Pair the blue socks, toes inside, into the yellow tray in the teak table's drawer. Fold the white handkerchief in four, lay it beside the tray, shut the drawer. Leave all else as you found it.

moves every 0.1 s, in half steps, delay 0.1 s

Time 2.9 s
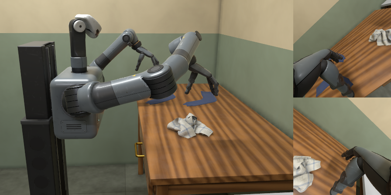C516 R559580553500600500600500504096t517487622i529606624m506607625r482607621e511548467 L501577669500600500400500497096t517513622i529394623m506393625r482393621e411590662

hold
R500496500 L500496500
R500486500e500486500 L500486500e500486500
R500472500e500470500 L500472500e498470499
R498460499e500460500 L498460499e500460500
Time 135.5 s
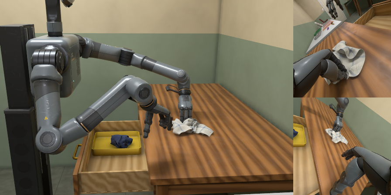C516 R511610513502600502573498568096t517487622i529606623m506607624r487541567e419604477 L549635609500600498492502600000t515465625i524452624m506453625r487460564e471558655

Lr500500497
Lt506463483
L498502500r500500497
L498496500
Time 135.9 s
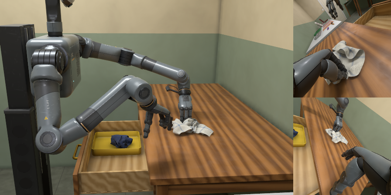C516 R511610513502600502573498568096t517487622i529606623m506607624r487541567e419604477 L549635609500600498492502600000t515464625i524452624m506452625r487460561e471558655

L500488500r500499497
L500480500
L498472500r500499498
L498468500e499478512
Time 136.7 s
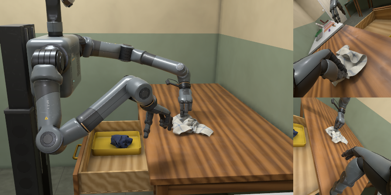C516 R511610513502600502573498568096t517487622i529606623m506607624r487541567e419604477 L548625609500600498492502600000t515463625i524452624m506452625r486458557e470552660

R500500498 L500496498
R500500498
hold
hold
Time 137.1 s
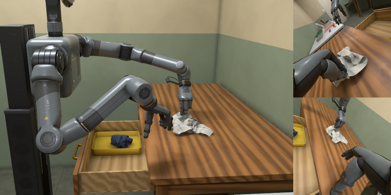C516 R511610513502600502573498568096t517487622i529606623m506607624r487541567e419604477 L548624608500600498492502600000t515463625i524452624m506452625r486457556e470551660

Rt500503501i499492501m500496500 L498462496498486494500
Rt500508502i499487502m500491500 L492424492495472490500
Rt500511502i499485501m500488500 L489408489493466488500e461440564
Rt500510501i499488500m500488500 L487410489493466488500e461438554
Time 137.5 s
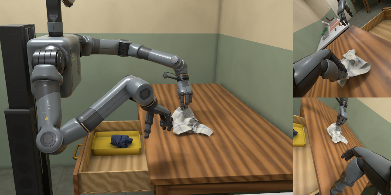C516 R511610513502600502573498568086t517494624i528594625m506599624r487541567e419604477 L547610607507600496475506597000t515463625i524452624m506452625r486457556e464543670

R500496502502500498500t500512500i499489500m500488500 L491412490493468488500e464440542
R502492506504498498500t500510500i499489500m500488500 L493414488493468490500e466442532
R503484514506496494500t500510500i499490500m500488500 L493406488491468490500e467442526
R503474522510496491500t500511500i500495500m500489500 L491396488491468488500
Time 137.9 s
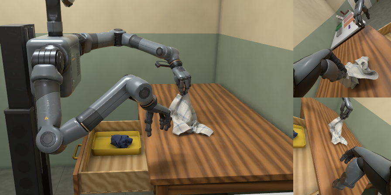C516 R512608515504600505572494569060t517506624i527581625m506584624r487541567e419604477 L546590604518598493453515587000t515463625i524452624m506452625r486457556e456530678

R505466528513494489500t500510500i500496500m500495500 L489392489493466488500
R506460530515492487500t500498500i500499500m500499500 L489392489493464490500
R506460532517492487500t500505499i500494499m500496499r500500499 L491390488491466490500
R506462532517492487500t500500499i500499500m500498500r500499500 L493392486491466488500
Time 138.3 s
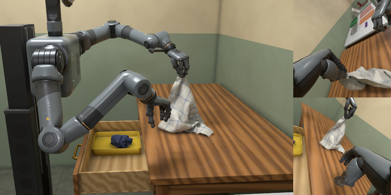C516 R513600522513598516567480571050t517512624i526577625m506579624r487541566e420605480 L544566601528596493434525571000t515463625i524452624m506452625r486457556e448520682

R506462532515494485500t500504500 L493390488493466488500
R506462532515494487500t500507500i500498500m500497500r500500499 L491390488493466488500e490470496
R506462532517492487500t500502500i500501500m500500501r500501500 L491390486491466488500
R506462530517492487500m500501500 L491396486493466488500
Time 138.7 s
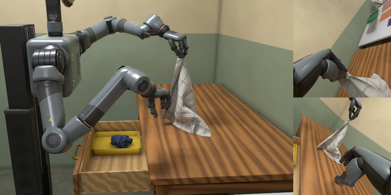C516 R515591530522593528560464572040t517519624i526575625m506575624r487540566e422607483 L542541599539592496421535551000t515463624i524452624m506452625r486457556e446514681

R506462532515492487500m500502500r500500501 L491394486493468490500
R506464532515492487500 L491392486493468490500
R506462532517492487500 L491390488493466488500e514458469
R504464530515494487500 L491398488493468488500e514458467
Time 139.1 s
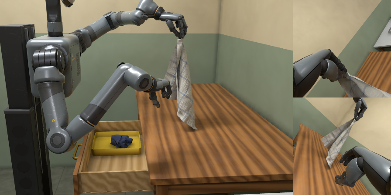C516 R517582537529587540551450570044t517517623i526577625m506577624r487540567e425608487 L541517596547588502415545527000t515463624i524452624m506453625r486457556e449507676

R503478518510496493500 L493438490496480492500
R502494506504498498500 L498482498
L502500502500500500500
hold
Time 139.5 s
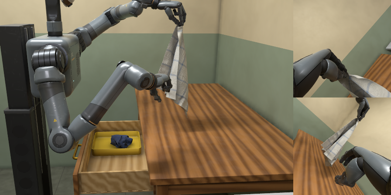C516 R517579540531584545548446568044t517517623i526577625m506577624r487540567e426608489 L540509595550587504414548519000t515463624i524452624m506453625r486457556e450504673

hold
hold
R498500498
R498500500
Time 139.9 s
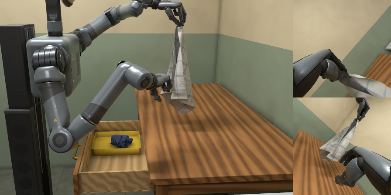C516 R517579540531584545548446568044t517517623i526577625m506577624r487540567e426608489 L540509595550587504414548519000t515463624i524452624m506453625r486457556e450504673

hold
hold
hold
hold
